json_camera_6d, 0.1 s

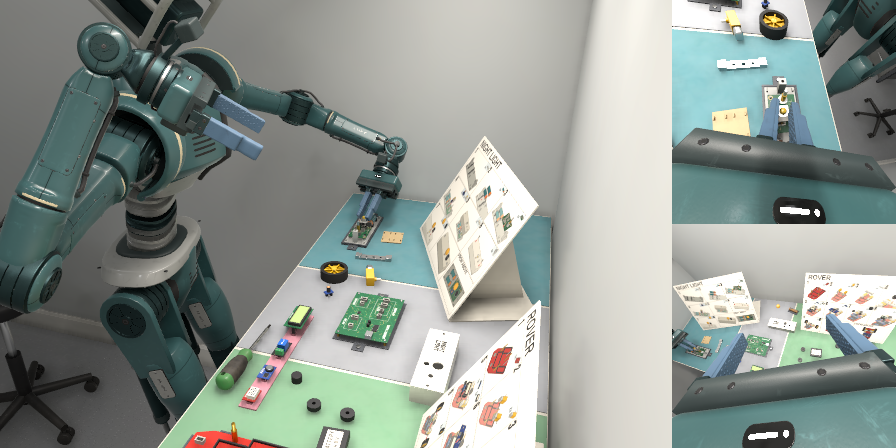R -112 -120 795, 84 45 30, 9 43 -90, 110. L 76 -25 1553, -42 85 -31, -84 -23 49, 14. Base. Camera 732, -1 -89 -45
{"right": {"position": [-0.112, -0.120, 0.795], "rotation": [0.535, -0.782, -0.319, 0.087, 0.427, -0.900], "gripper": 0.110}, "left": {"position": [0.076, -0.025, 1.553], "rotation": [-0.347, -0.470, -0.812, -0.839, -0.231, 0.492], "gripper": 0.014}, "base": [0.000, 0.000, 0.000]}

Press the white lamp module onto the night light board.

{"right": {"position": [-0.112, -0.120, 0.795], "rotation": [0.535, -0.782, -0.319, 0.087, 0.427, -0.900], "gripper": 0.110}, "left": {"position": [0.076, -0.024, 1.554], "rotation": [-0.347, -0.469, -0.812, -0.840, -0.231, 0.491], "gripper": 0.000}, "base": [0.000, 0.000, 0.000]}
